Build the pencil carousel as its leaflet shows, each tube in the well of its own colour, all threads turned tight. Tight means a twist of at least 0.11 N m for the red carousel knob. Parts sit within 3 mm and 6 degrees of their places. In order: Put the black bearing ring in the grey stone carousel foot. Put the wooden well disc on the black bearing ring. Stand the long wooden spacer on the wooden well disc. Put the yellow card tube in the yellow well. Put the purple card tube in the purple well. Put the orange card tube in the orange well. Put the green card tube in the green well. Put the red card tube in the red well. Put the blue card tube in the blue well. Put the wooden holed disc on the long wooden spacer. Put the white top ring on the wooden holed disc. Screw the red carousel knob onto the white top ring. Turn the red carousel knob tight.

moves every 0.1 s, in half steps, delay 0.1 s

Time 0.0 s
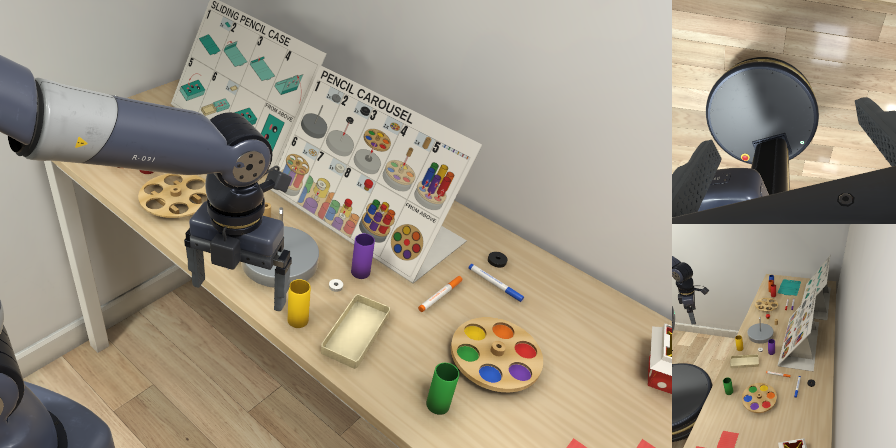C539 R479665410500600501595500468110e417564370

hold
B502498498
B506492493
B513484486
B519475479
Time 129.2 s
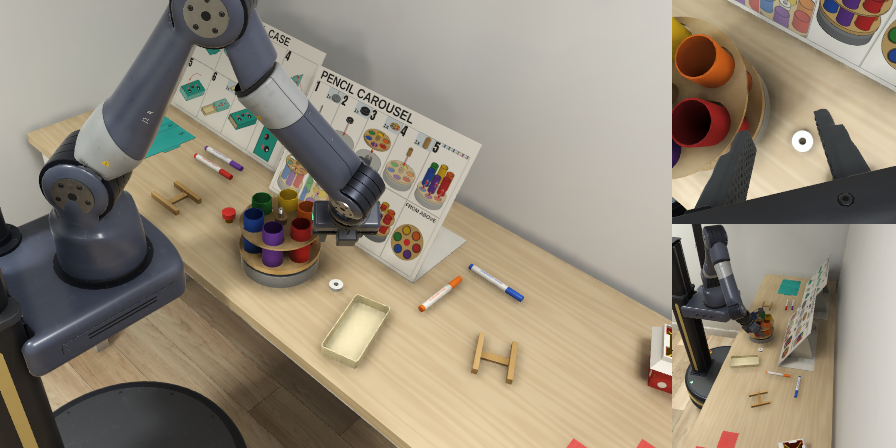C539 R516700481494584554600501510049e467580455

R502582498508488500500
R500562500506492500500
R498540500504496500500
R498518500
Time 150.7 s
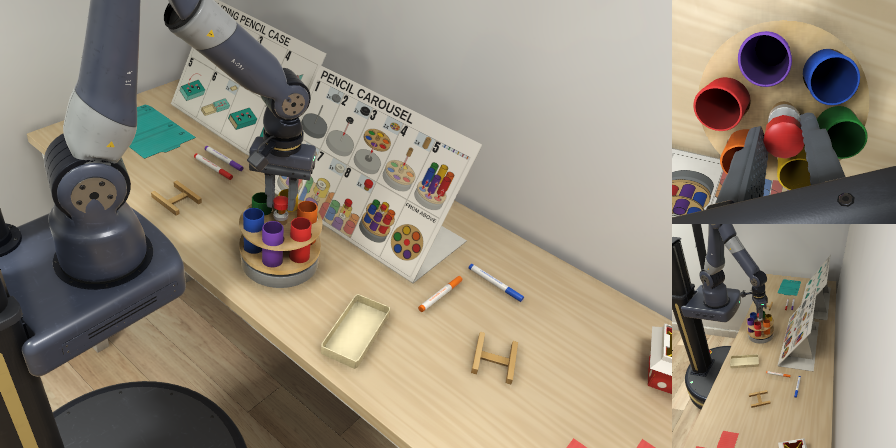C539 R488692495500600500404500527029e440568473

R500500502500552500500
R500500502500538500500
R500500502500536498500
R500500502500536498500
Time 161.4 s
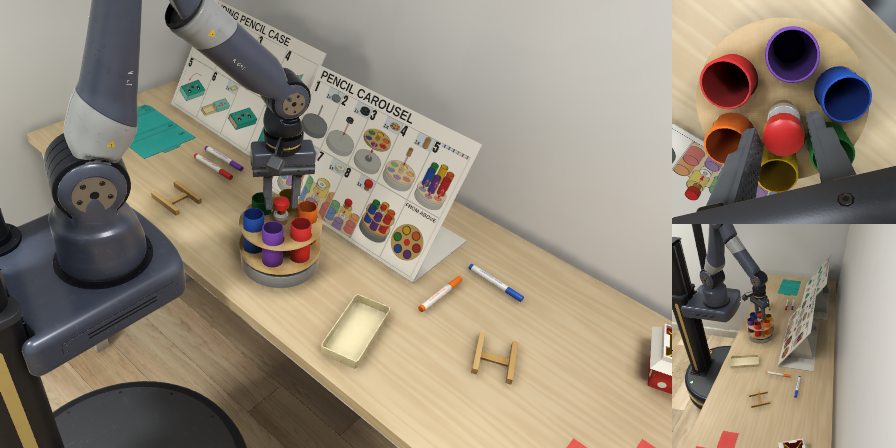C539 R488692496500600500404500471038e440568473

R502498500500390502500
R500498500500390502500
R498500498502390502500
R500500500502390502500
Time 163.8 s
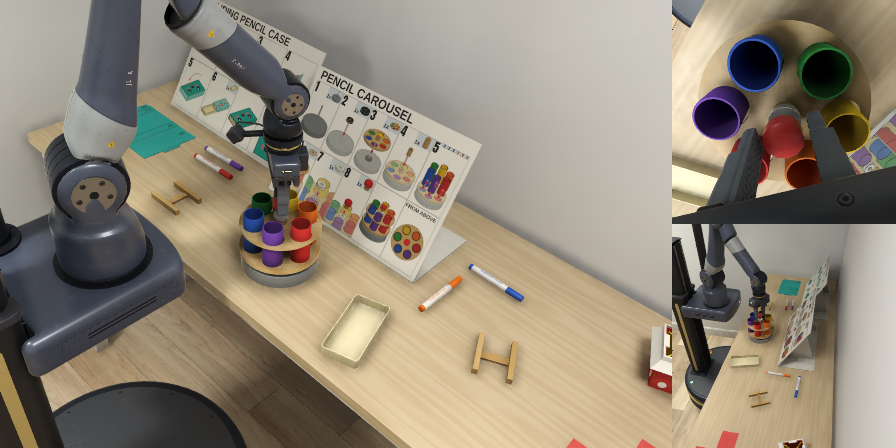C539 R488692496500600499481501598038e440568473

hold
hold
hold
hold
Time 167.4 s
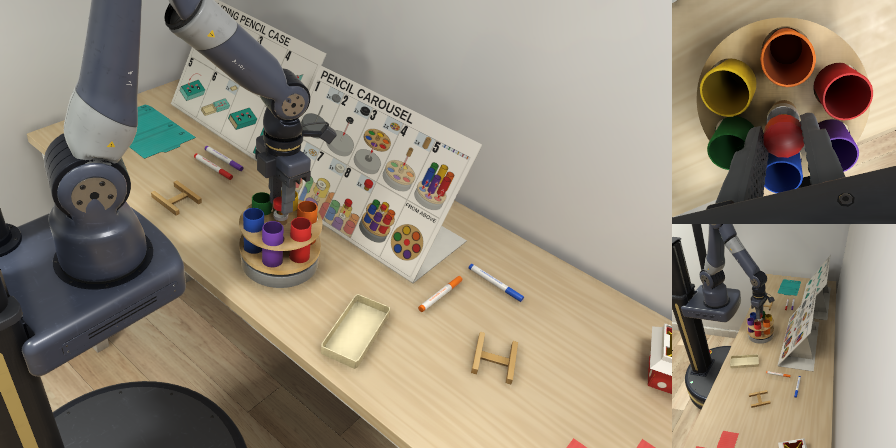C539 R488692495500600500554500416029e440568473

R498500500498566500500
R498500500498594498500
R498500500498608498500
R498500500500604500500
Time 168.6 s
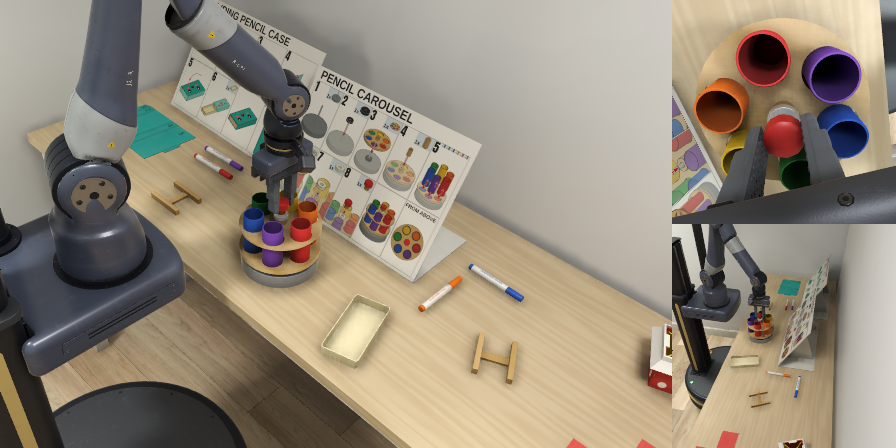C539 R488693495500600500430499429029e440568473

R498500500500576500500
R498500500500552500500
R498500500500540500500
R498500500500536500500
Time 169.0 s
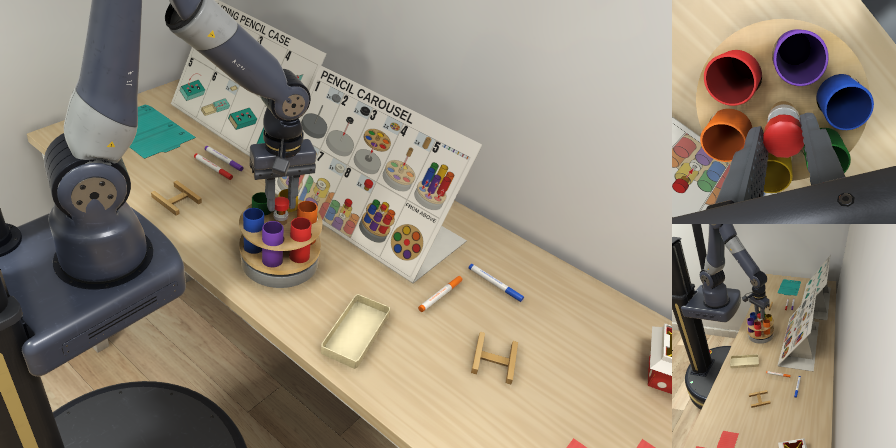C539 R488693495500600500403500478029e440568473

R498500500500536500500
R500500500500542500500
R500500500500568500500
R500500500498588498500
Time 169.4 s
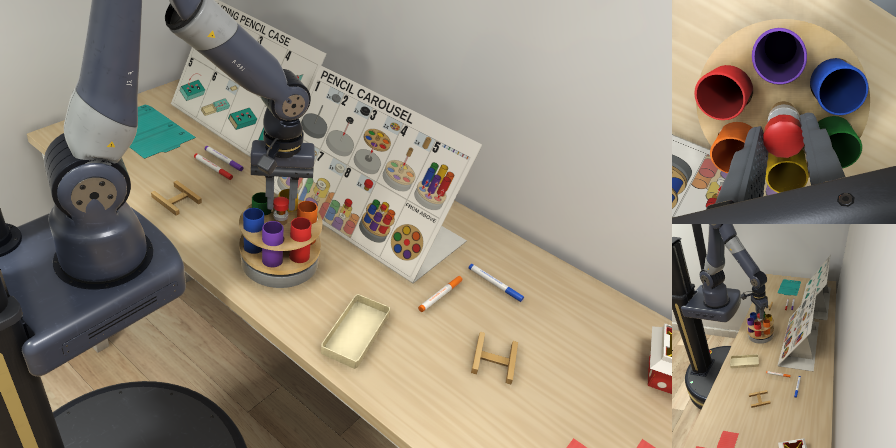C539 R488693495499600500400499503029e441568473

R500500500498576498500
R500500500500552498500
R500500500500540498500
R500500500500536500500
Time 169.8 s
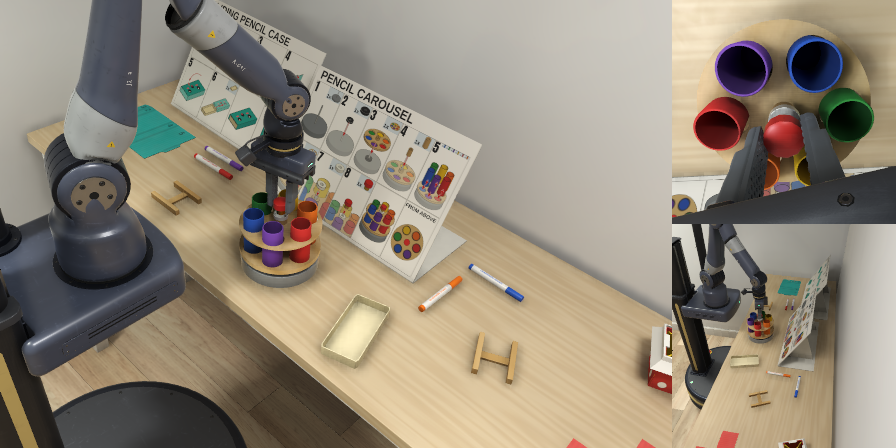C539 R488693495500600500416500554029e441568473

R500500500500536500500
R500500500500534498510
R500500500500520498509
R498500500500506500500
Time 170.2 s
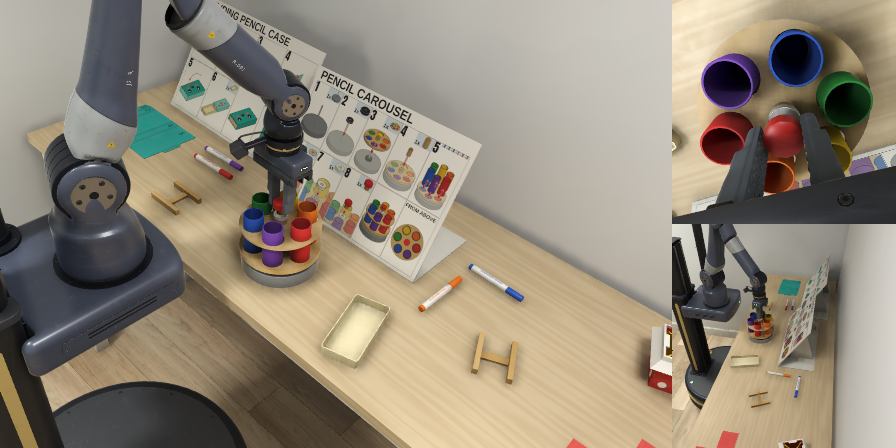C539 R488693496500600500434500576036e440568473

hold
R500500500500492500500
R500500500500454500500
R500498500500414500500
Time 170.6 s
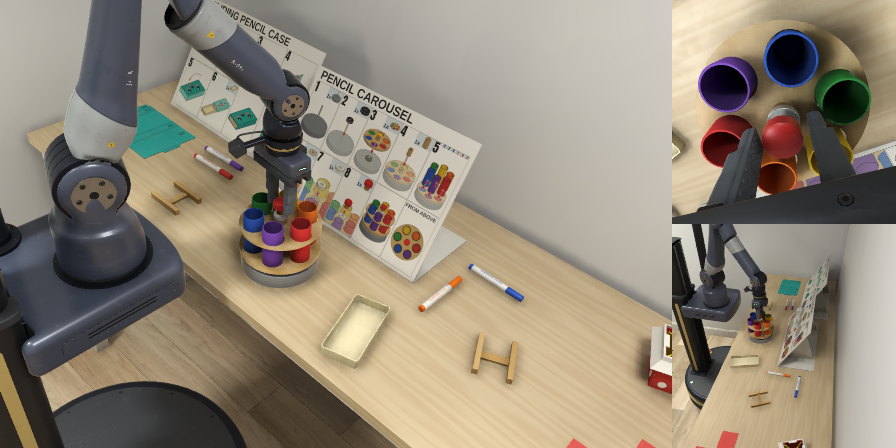C539 R488693496500600500434500575038e440568473

R500498498500394502500
R500500498500390502500
R500500500500390502500
R500500500502390500500
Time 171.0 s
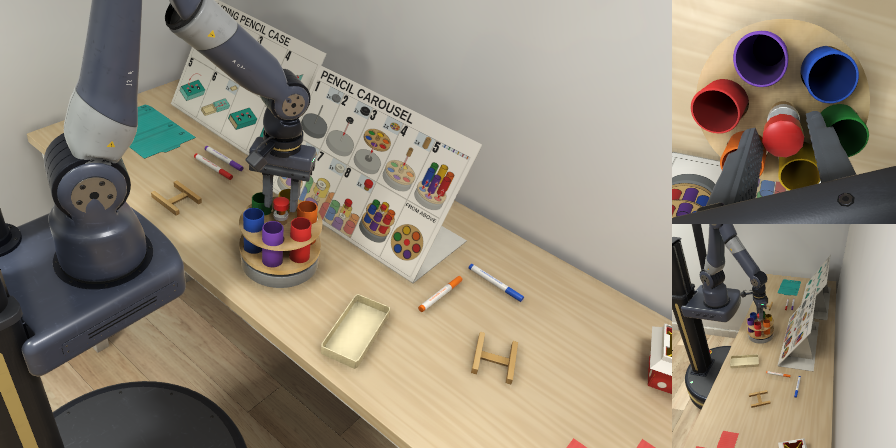C539 R488693496500600499401500512038e441568473

R500500498502390500500
R498500498500392502500
R500498500500390502500
R500498500500390502500
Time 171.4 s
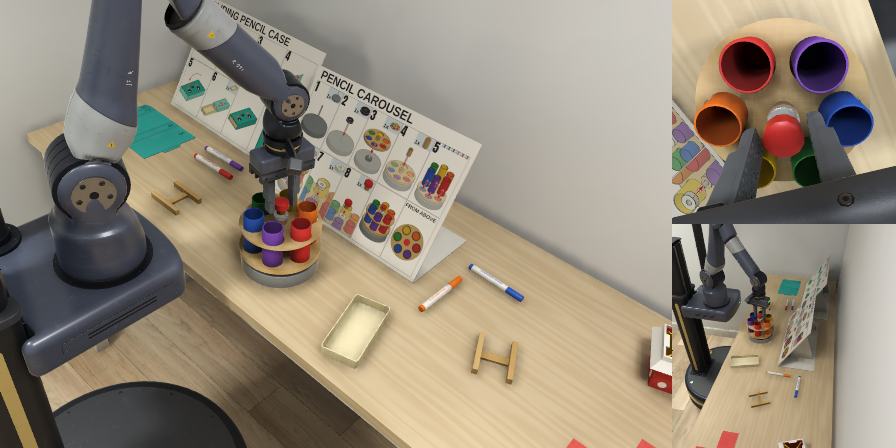C539 R488693496500600499423499436038e441568473

R500500498500392502500
R500500498502392502500
R500500500502390502500
R500500500500390500500
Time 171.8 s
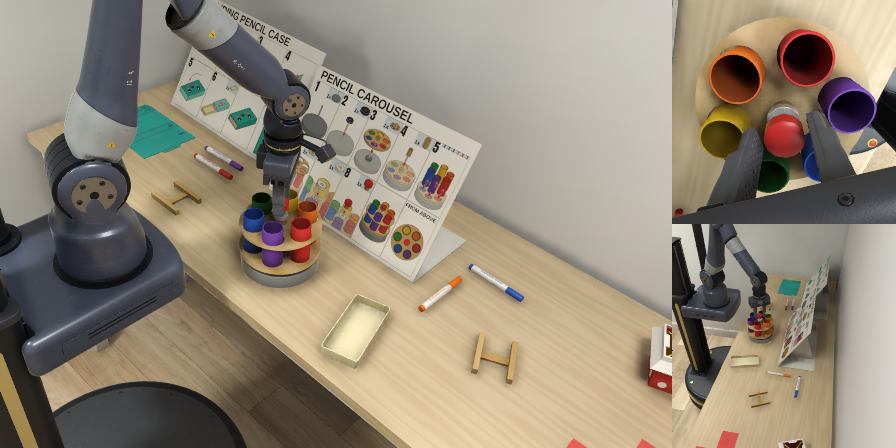C539 R488693496499600499495499400038e441568473

R500500500500390500500
R498498498502390502500
R500498498502390502500
R500500500500390500500
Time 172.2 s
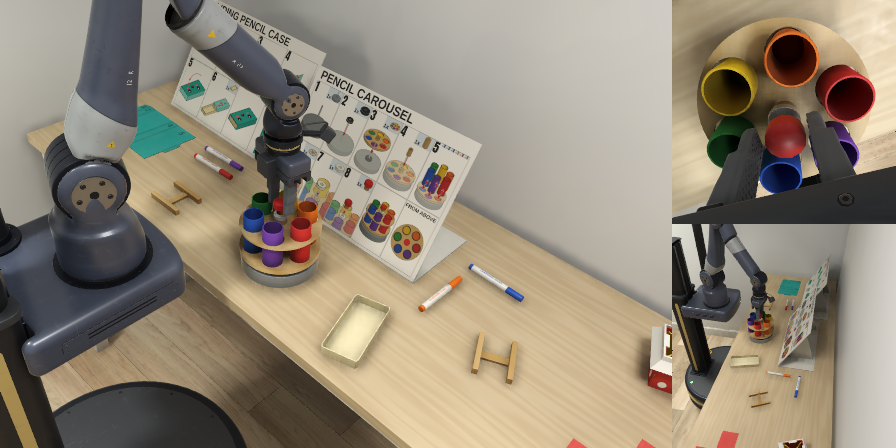C539 R488693496500600499570500428038e441568473

R500500500500390500500
R500500500500390502500
R500500498500390502500
R500500498500390500500
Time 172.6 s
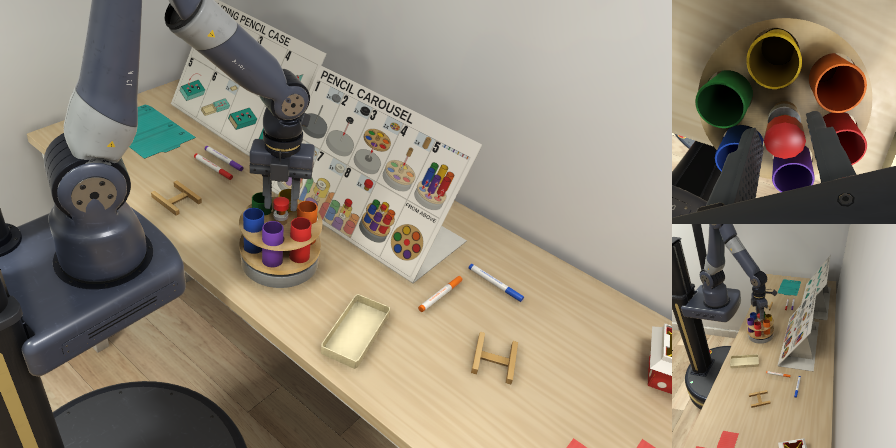C539 R488693496500600499600500503038e441568473

R498498498502390500500
R500498500502392502500
R500500500500390502500
R500500500500390500500
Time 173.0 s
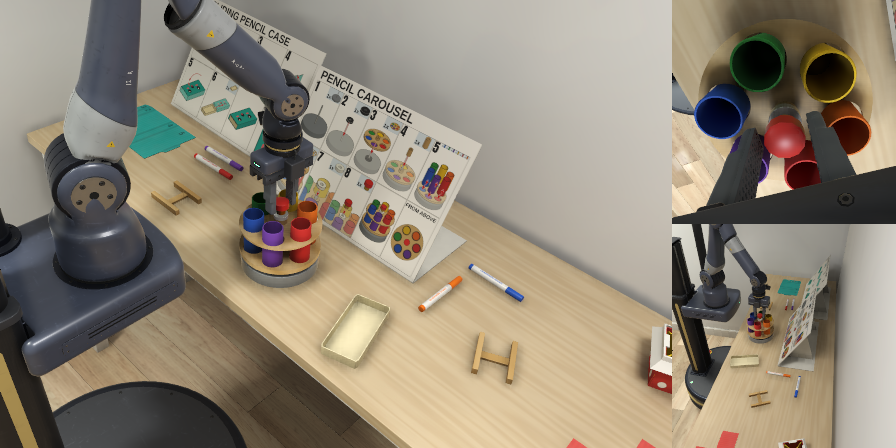C539 R488693496500600500566500575038e440568473

R498500500500390500500
R500498500500398502500
R500500498500436502500
R500500498502478500500
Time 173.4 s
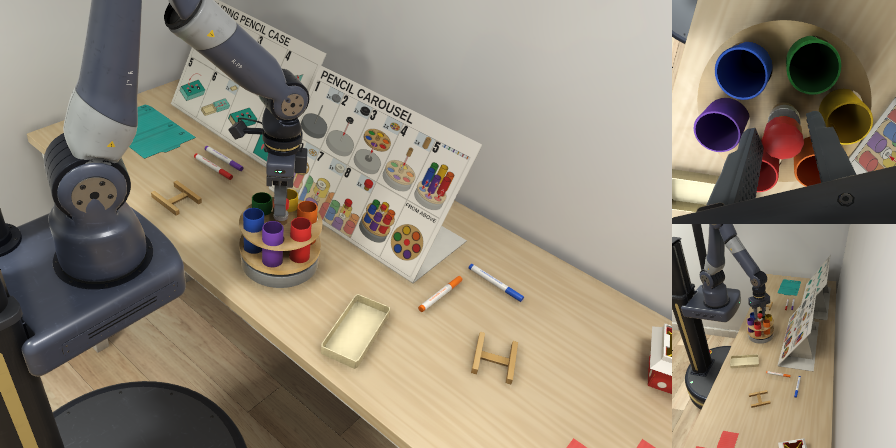C539 R488693496500600499492501600038e440568473

hold
R500498500500500500486
hold
hold
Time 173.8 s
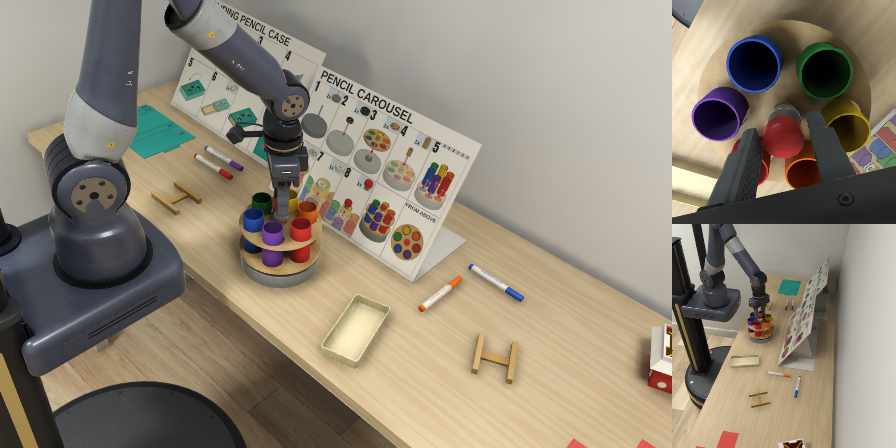C539 R488693496500600500482500598034e440568473

hold
hold
R500500500500500500494
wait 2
R500500500500546500500
R500500500500592498500
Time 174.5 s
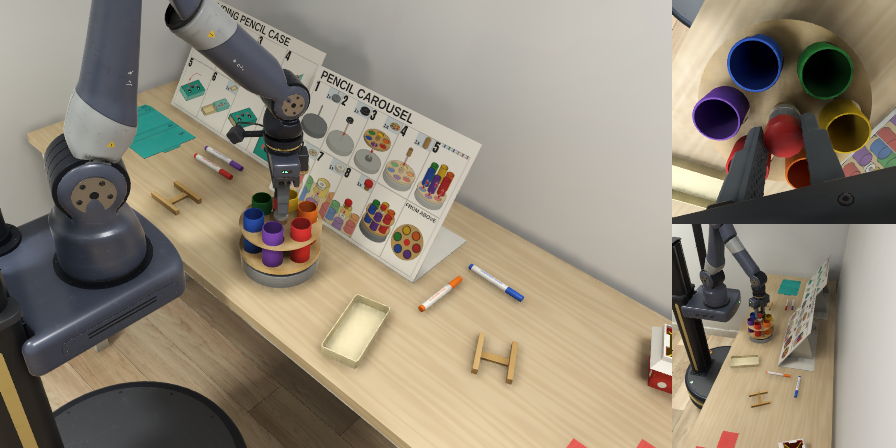C539 R488693495500600499485501599029e441568473

R500500500500608498500
R500500500500604498500
R500500500500580500500
R500500500500552500500
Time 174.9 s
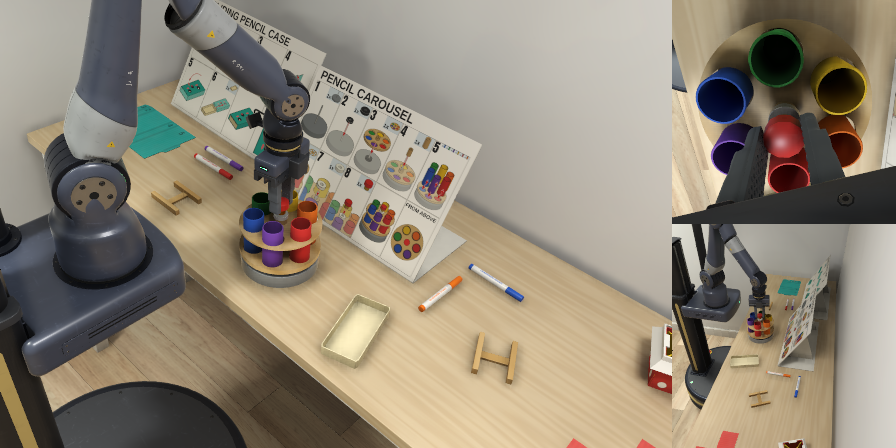C539 R488693495500600500558500581029e440568473

R500500500500538498500
R500500500498536500500
R500500500500536500500
R500500500500542500500
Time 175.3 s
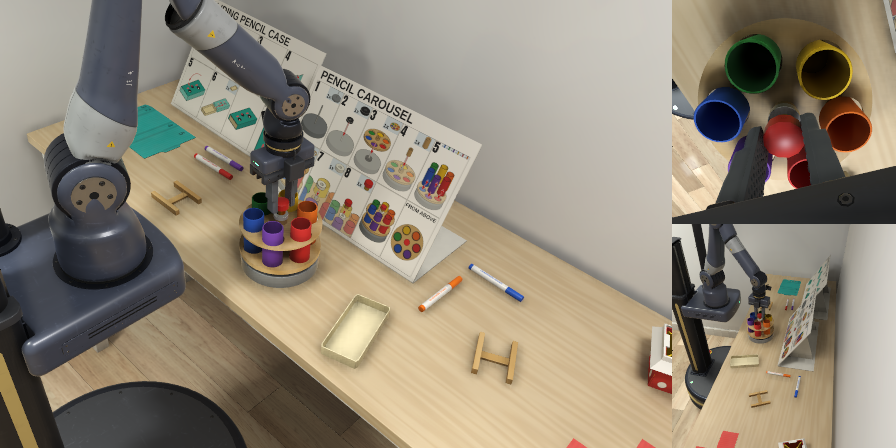C539 R488693496500600499580500560029e441568473

R500500500500566500500
R500500500500588498500
R500500500498576498500
R500500500498550498500
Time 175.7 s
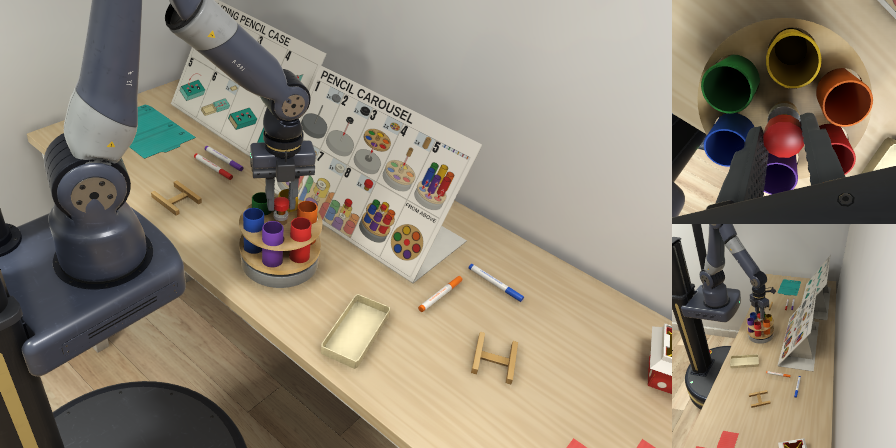C539 R488693496500600500599500513029e441568473

R500500500500538500500
R500500500500536500500
R500500500500536498500
R500500500500536498500
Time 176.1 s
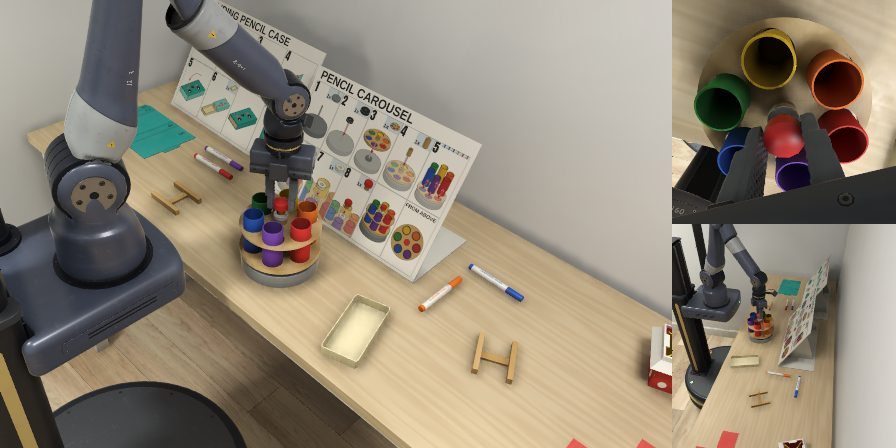C539 R488693496500600499598500483029e441568473

R500500500500536498500
R500500500500536498500
R498500500500536498500
R498500500500536498500
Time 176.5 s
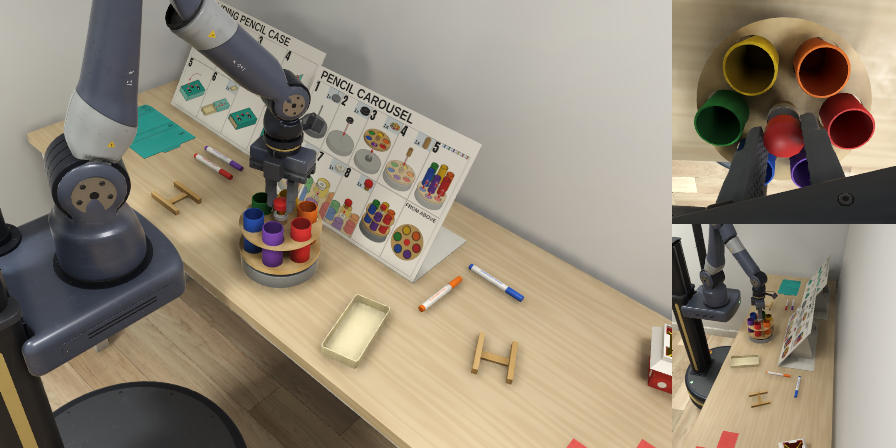C539 R488693496500600499590500457029e441568473

R498500500500536500500
R498500500500540500500
R498500500500566498500
R498500500498594498500
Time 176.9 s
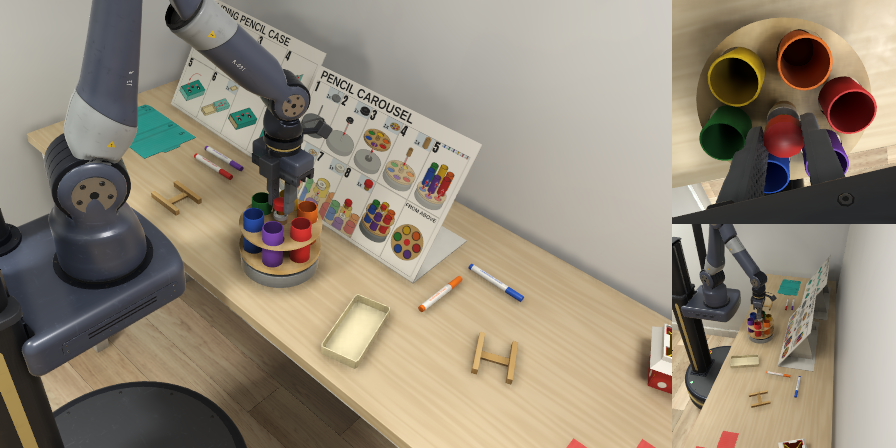C539 R488693496500600500573500431029e441568473

R498500500498608500500
R498500500500604500500
R500500500500468500500
hold
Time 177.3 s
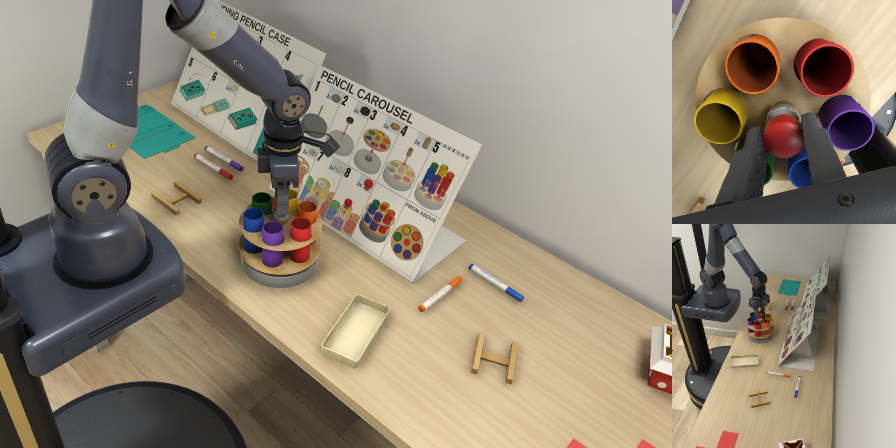C539 R488693495500600500515500401029e441568473

hold
hold
hold
R500500500500510500500
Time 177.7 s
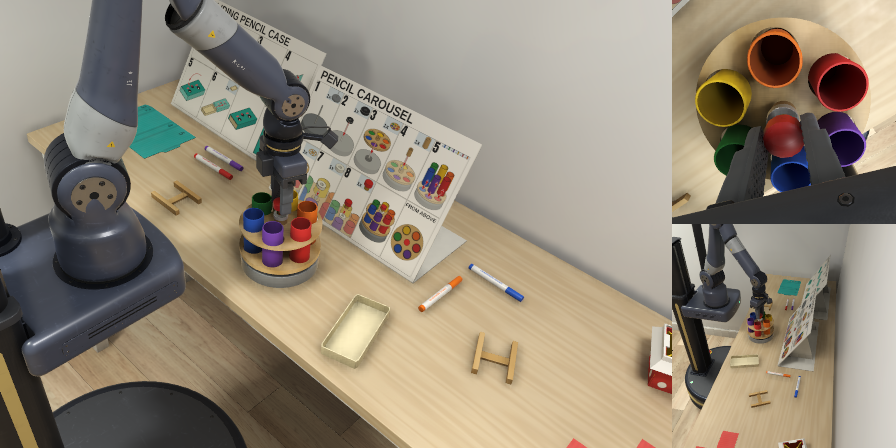C539 R488693495500600499545499411029e441568473

R500500500500522500500
R500500500500526500500
R500500500500524500500
R500500500500516500500
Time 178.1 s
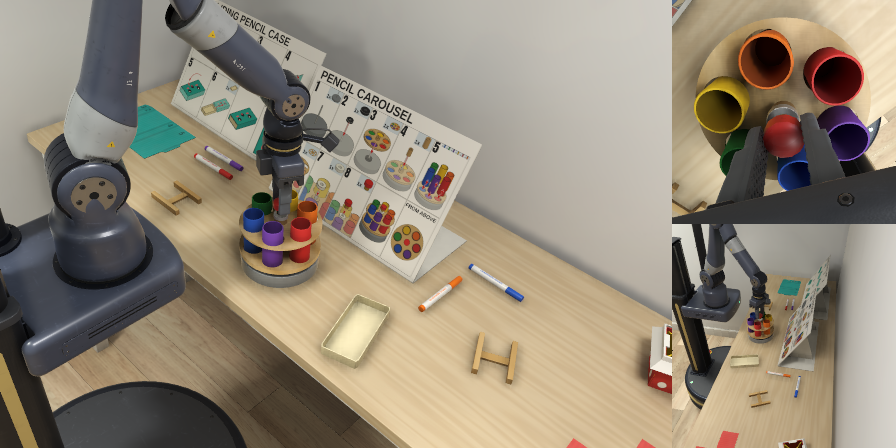C539 R488693495500600499530500404029e441568473

hold
hold
R500500500500502500510
R500500500500502500509
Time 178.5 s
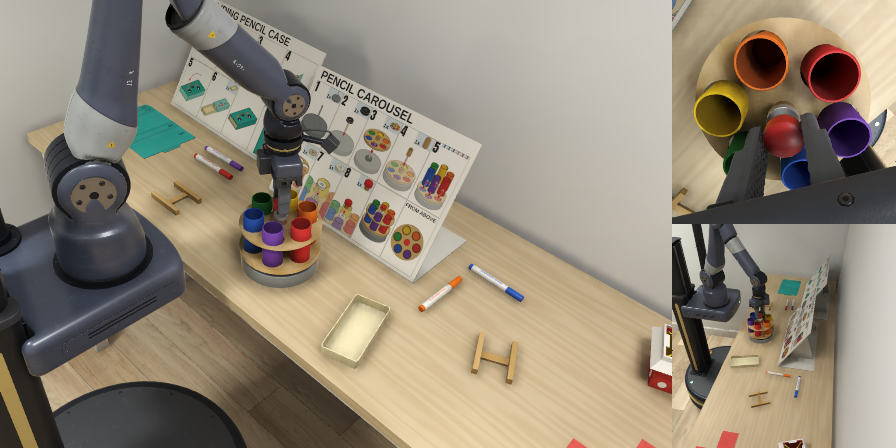C539 R488693495500600499527500404029e441568473

hold
hold
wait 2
R498484498
R498466498
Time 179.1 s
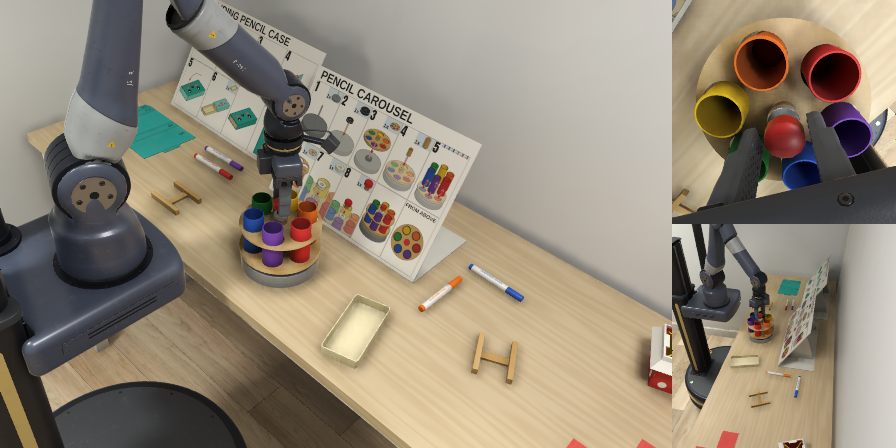C539 R488693496499600499526499404038e441568473

R500444500
R500426500
R500414498
R500408498500500500537
